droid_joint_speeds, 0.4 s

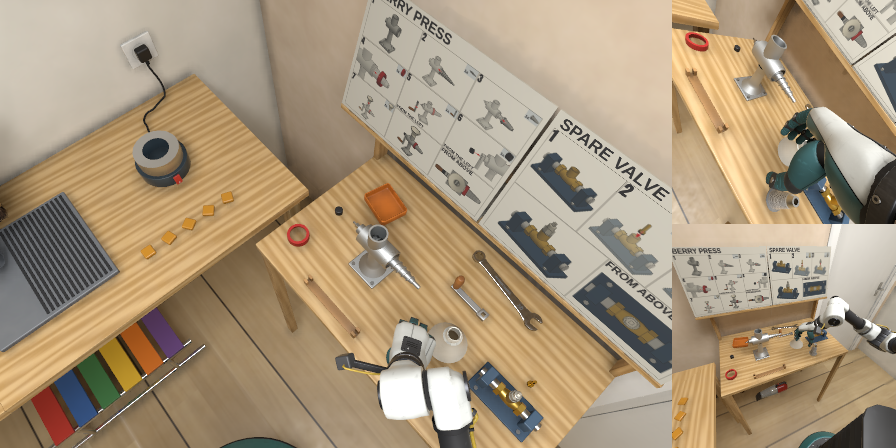R joints 22 57 114 -133 90 -151, 458 -330 1013, 0 0 -100, 98 -19 0, 60, tips 15 9 124, 21 84 125, 4 84 125, -13 84 122, -28 87 110. Torso joints 348. Base. Camera 238 -242 1968, 45 8 -89, 16 -99 0

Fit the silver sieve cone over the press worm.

[0.01, -0.01, 0.00, -0.01, 0.01, 0.00, 0.37, 0.000, 0.000, 0.000, 0.000, 0.000, 0.000, 0.000, 0.000, 0.000, 0.000, 0.000, 0.000, 0.000, 0.000, 0.000, 0.000, -0.088, -0.141, 0.001]
